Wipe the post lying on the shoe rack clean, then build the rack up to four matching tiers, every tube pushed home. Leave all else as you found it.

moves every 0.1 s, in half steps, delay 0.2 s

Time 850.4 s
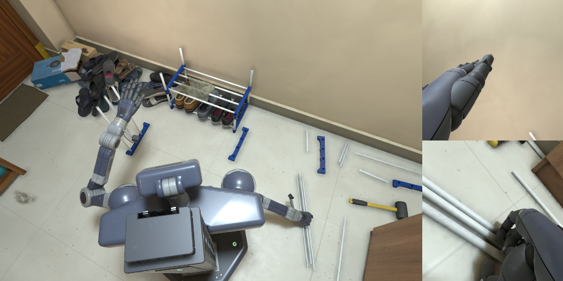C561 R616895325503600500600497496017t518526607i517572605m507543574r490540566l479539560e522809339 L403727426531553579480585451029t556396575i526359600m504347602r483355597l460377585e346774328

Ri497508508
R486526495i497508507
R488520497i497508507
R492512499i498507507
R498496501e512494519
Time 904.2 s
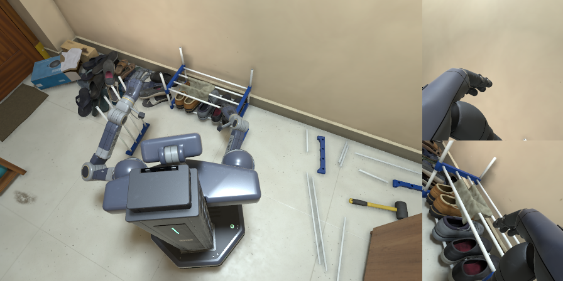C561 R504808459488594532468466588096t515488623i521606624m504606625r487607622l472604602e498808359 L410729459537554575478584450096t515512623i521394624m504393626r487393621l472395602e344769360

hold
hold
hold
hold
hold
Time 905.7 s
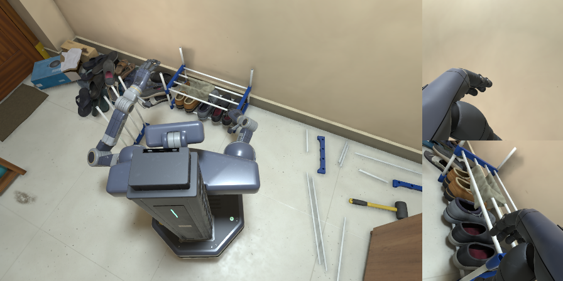C561 R513826458490597523449475583063t515508624i521586626m504585625r487587622l472591608e505810362 L417728470540554574476584451096t515512623i521394624m504393626r487393621l472395602e346769374

R513584460490468490500t500502500i500498500m500499500l500497500
R513584460490468490500t501512499i500493499m500496499
R513586460488468491500t500503500i500498500m500499500
R513584460488468491500t500499500i500501500
R512580463490468490500i500502500
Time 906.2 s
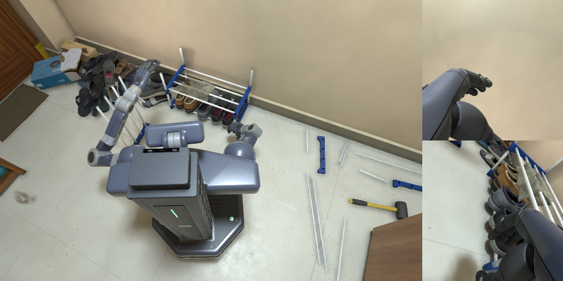C561 R516850446493599510424488564045t516518624i521578625m504579625r487581622l472582609e507810360 L417728470540554574476584451096t515512623i521394624m504393626r487393621l472395602e346769374

R510572467490470490500
R508554474492478493500e495496516
R505536484496486495500
R501516492
R502504496
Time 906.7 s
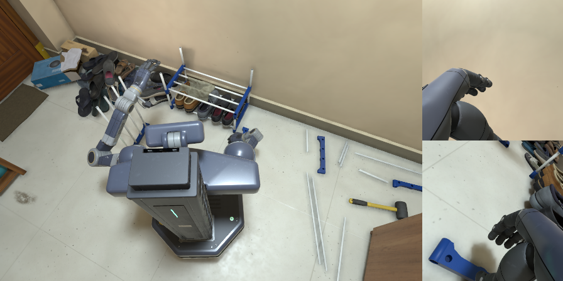C561 R519869437499600500410499543050t515514624i521579625m504579625r487580622l472582609e507810365 L417728470540554574476584451096t515512623i521394624m504393626r487393621l472395602e346769374

R500500500500500500500
hold
R500500500
R502510499
R502524499
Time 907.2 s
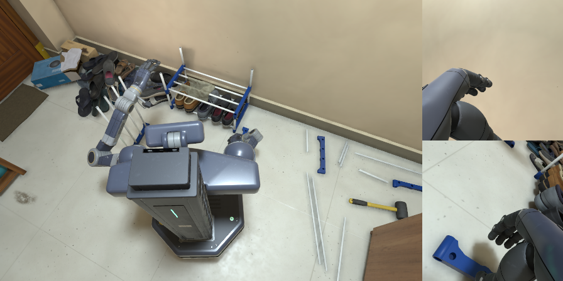C561 R519870437500600500409500541050t515514624i521579625m504579625r487580622l472582609e507809365 L417728470540554574476584451096t515512623i521394624m504393626r487393621l472395602e346769374

R503540500
R504552502500502500500
R504554502
R503550500
R502544499
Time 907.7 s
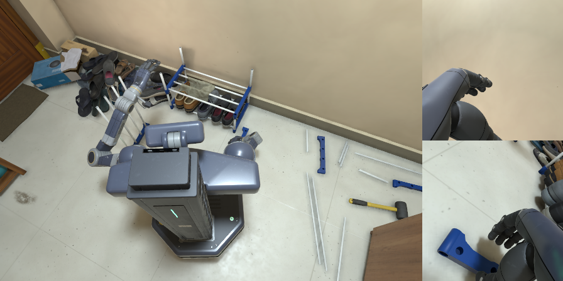C561 R520881437500600500409500542050t515514624i521579625m504579625r487580622l472582609e507809367 L417728470540554574476584451096t515512623i521394624m504393626r487393621l472395602e346769374

R501536502
R501526502
R500516500
R500506500
hold
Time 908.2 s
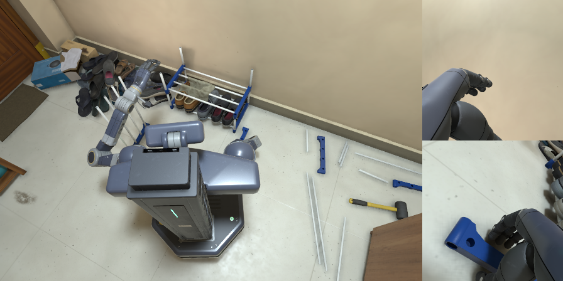C561 R520891437500600500409500542050t515514624i521579625m504579625r487580622l472582609e509808372 L417728470540554574476584451096t515512623i521394624m504393626r487393621l472395602e346769374

hold
Rt500504500i500496500m500496500r500496500l500496500
Rt500505500i500495500m500495500r500495500l500495500
Rt500505500m500495500r500495500l500495500
Rt500504500i500496500m500495500r500495500l500495500
Rt500504500i500496500m500495500r500495500l500495500
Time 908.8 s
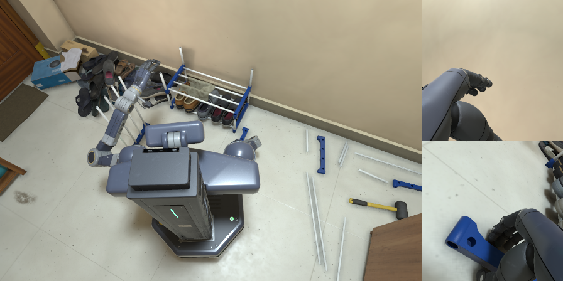C561 R520891437500600500409500542042t515518624i521575625m504575625r487577622l472578609e509808372 L417728470540554574476584451096t515512623i521394624m504393626r487393621l472395602e346769374

Rt500504500i500496500m500495500r500495500l500495500
Rt500504500i500496500m500495500r500495500l500495500
Rt500504500i500496500m500495500r500495500l500495500
Rt500504500i500496500m500495500r500495500l500495500
Rt500504500i500496500m500495500r500495500l500495500
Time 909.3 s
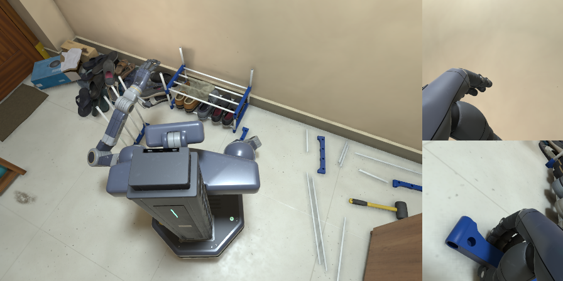C561 R520891437500600500409500542030t515523624i521569625m504568625r487569622l472571609e509808372 L417728470540554574476584451096t515512623i521394624m504393626r487393621l472395602e346769374

Rt500505500i500496500m500498500r500494500l500495500
Rt499500500i500496500m500500499r500494500l500495500
Ri500496500r500500499l501495500
Rt500507498i500499499m500497499r500498499
Rt501517496i500496498m500495499r500497499
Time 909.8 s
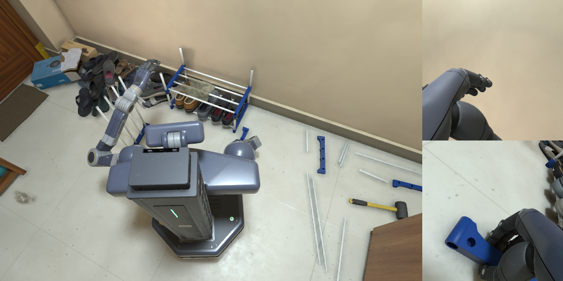C561 R520891437500600500409500542025t515524625i521564625m504565625r487563622l472563609e509808372 L417728470540554574476584451096t515512623i521394624m504393626r487393621l472395602e346769374

Rt502523493i500493497m500494498r500498499
Ri500491497m500494498r501497499
Rr501496499
Rt501520494i499490497m500493498r501497499
Rr500497499
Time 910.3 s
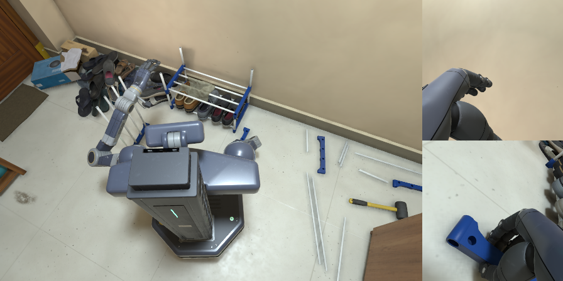C561 R520891437500600500409500542022t516528624i521565625m504564625r487564622l473561609e509808372 L417728470540554574476584451096t515512623i521394624m504393626r487393621l472395602e346769374

hold
L502500499t500492502i500504501m500505500r500505500l500503502
R500490500 L506506505496502495500t500484502i500512501m500513500r500513500l500509505
R500476500 L514514512490504490500i500512501r500513500
R499460498 L523526523484508485500i500512500m500511500r500513500l501509504
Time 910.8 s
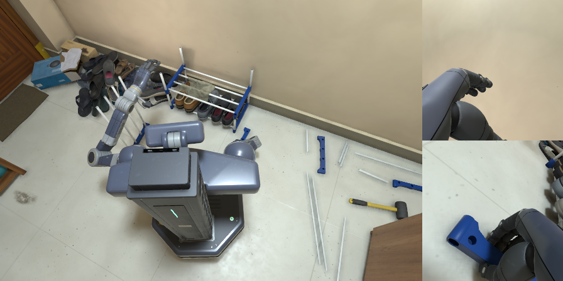C561 R520891437500600500409500542022t516527624i520565625m504564625r487563622l473561609e509808372 L417728470540554574476584451096t515509623i521397625m504396626r488396621l472397603e346769374

R499446498 L531534531480510480500i500511500m500512500r500513500l501510503
R499440498498504504500 L534538535476510475500i500511500m500512500r500513500l501510502
R494440499494506509500t499520494m501493497 L537540535473510475500t499500498i500510500m500511500r500505500l500508501
R489444498490510517500 L535542536475510477500t499493499i500504500m500505500r500504500l500506500
R484448499487514522500 L535542536475512477500t500490500i500503500m500503500
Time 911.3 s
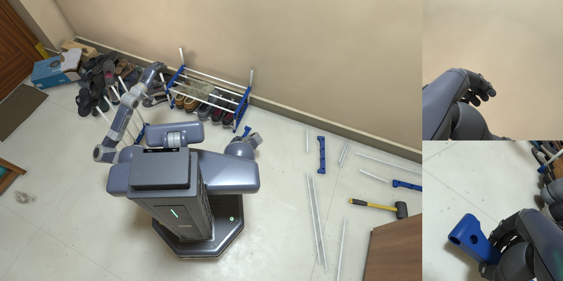C561 R520878437498600499410499544022t516528624i520565625m504564625r487563621l473561609e508809367 L425737478556558559487577437064t515496625i521417626m504416626r488418621l473413609e350771380

R483450498485518526500e492496516 L536542538475512477500t500497500i500503500m500502500e522504529
R482452496486518528500 L536542538476510475500t501487499i500510499m500506499e525506529
R480454497486518528500 L535544536475510474500t500499500i500501500m500501500
R482454496483518528500 L534548532473510475500t501486498i500505499m500503499
R482454496483518528500 L532558519475510477500t500503500i500494500m500497500
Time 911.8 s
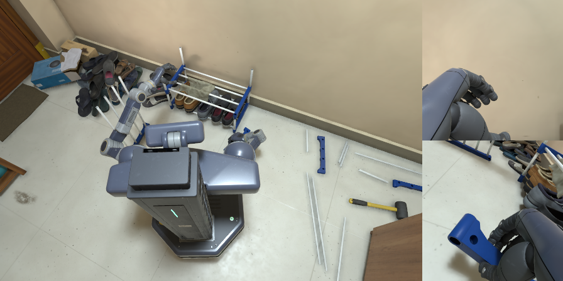C561 R514864436474596489420485558022t516527624i520564625m504564625r487563621l473561609e507808369 L436749487575554538495561421045t515484624i521426625m504423625r488420621l473418609e357773389

R481454494485518529500 L529572505477510477500
R481454494485520529500 L525588493476510475500
R481454494485520526500 L522598483475510477500e539558473
R479454496485518526500 L520604477475510477500e539554468
R480454497485518529500 L522604476475512477500e544550469
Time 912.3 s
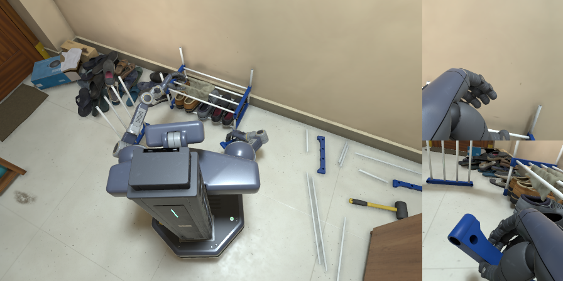C561 R508851434447583482437476574022t516527624i520564625m504564625r487563621l473561609e506808370 L444769489589541517499541409050t515485624i521421625m504420625r488420621l473418609e368784390

R480456507485518529500 L523604475476512475500e545544473
R477456520485518529500 L523604475477510477500
R472454536486518528500 L523604477476510478500
R472456546486518528500 L523604477475512477500
R471456552485518529500t498519494m500492496r500498500e478488527 L522604476476510478500
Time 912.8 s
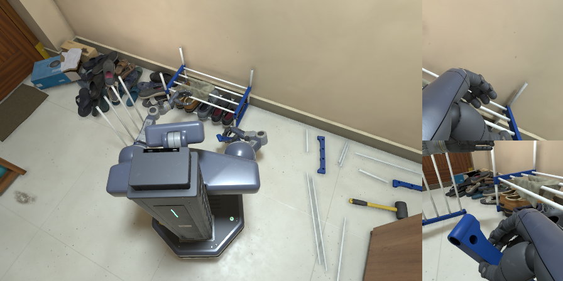C561 R501838437424563482458474587022t516527624i520564625m504564625r487563621l473561609e504809368 L451798482598522500496519402050t515486624i521420625m504420625r488420621l473418609e380797382

R471456552483520528500e477488525 L520596477477510480500
R470454553485520526500 L517574482482508483500
R470456553485518526500 L512548489489504488500
R470456553486518528500 L506522495494502495500
R470456550486520528500 L502506499
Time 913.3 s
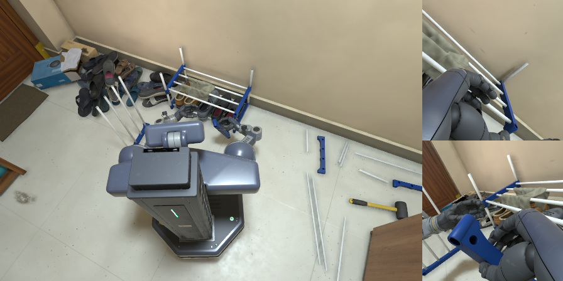C561 R492825452408538490481480596022t515527624i520564625m504564625r487563622l473561609e498806374 L456822476599501489489501401050t515486624i521420625m504420625r488420621l473418609e390801383

R469454549486520528500
R470456550485518526500
R470458550485518526500
R471462545487518525500
R479470531489512518500
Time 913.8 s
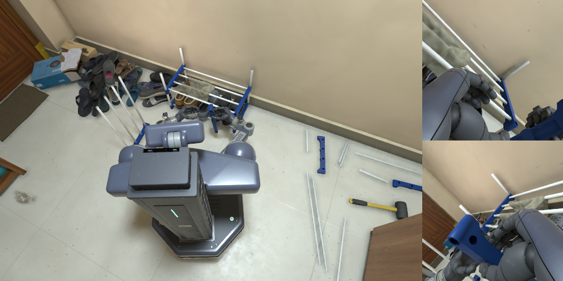C561 R484812467401512503502492600022t515527624i520564625m504564625r487563622l473561609e491803377 L457824476599500488488499401050t515486624i521420625m504420625r488420621l473418609e392800384

R487478520494508512500
R493490510
R498496504
hold
R500498497500500500500
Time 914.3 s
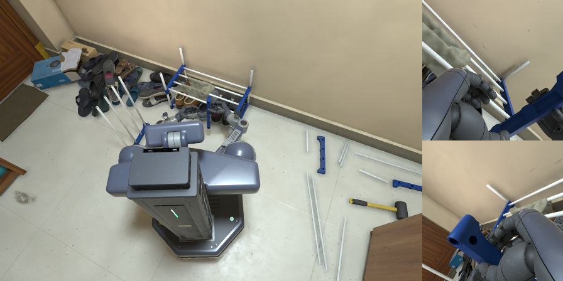C561 R479806474401500511511500599022t515527624i520564625m504564625r487563622l473561609e486800377 L457824476599500488488499401050t515486624i521420625m504420625r488420621l473418609e392800384

hold
L502498499
L515498496500498503500
L530498493498498504500
L544496489496496505500
L556496485495496506500e504510485
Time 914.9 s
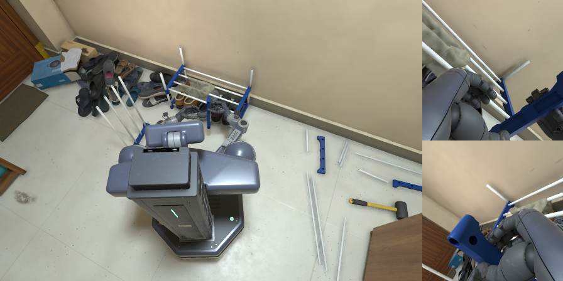C561 R479806474401500511511500599022t515527624i520564625m504564625r487563622l473561609e486800377 L458824476599501489489499401050t515486624i521420625m504420625r488420621l473418609e392801383

R500498500e494496505 L556496488496496505500e506506491
L547498492
L535500493498498501500
L525500496
hold
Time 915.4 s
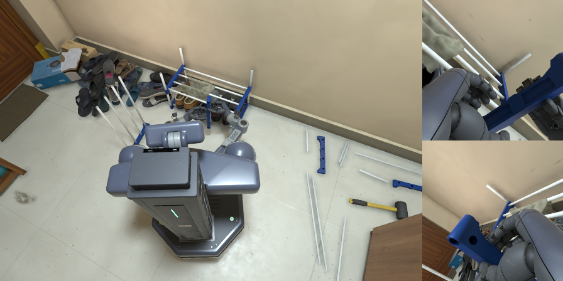C561 R479806474401500511511500599022t515527624i520564625m504564625r487563622l473561609e485800378 L471823473600505491492495400050t515486624i521420625m504420625r488420621l473418609e394803380

hold
hold
Lt500495500i500505500m500505500r500505500l500506500
hold
L502498499t500495500r500505500l500506500
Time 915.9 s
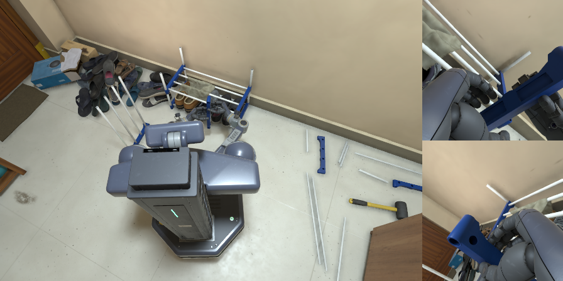C561 R479806474401500511511500599022t515527624i520564625m504564625r487563622l473561609e485800378 L475823473600505492492495400050t515486624i521420625m504420625r488420621l473418609e395803380

Lt500496500i500504500m500505500r500505500l500506500
Lt500496500i500504500r500505500l500506500
Lt500496500i500504500m500504500r500505500l500505500
Rt498519495i501491498m501491496r501497499 Lt500496500i500504500m500505500r500505500l500505500
Lt500496500i500504500r500505500l500505500
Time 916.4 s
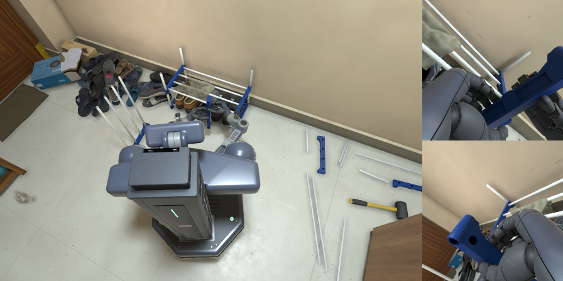C561 R479806474401500511511500599022t515527624i520564625m504564625r487563622l473561609e485800378 L475823473600505492492495400036t515479624i521428625m504428625r488429621l473429609e395803380

Lt499496500i500504500m500504500r500505500l500505500
Lt499496500i500504500m500505500r500502500l500505500
Lt500495500i500504500r500499500l500504500
Lt500500499i500504500m499500500l500504500
Lt500495499i500501500m500501499r500501500l500500501
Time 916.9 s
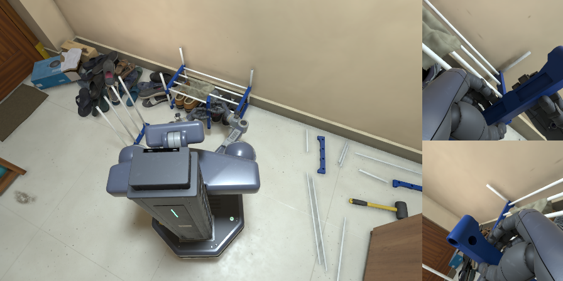C561 R479806474401500511511500599022t515527625i521564625m504563625r488563622l473561609e485800378 L475823473600505492492495400025t515474625i521433625m504434625r488434622l472436609e395803380

Lt501488497i500505499m500503499l500499500
Lt502480495i500508497m500506498r500502499
Lt502481494i500510497m500507498r500503499
Lt502481494i500511497m500508498l500501500
hold
hold
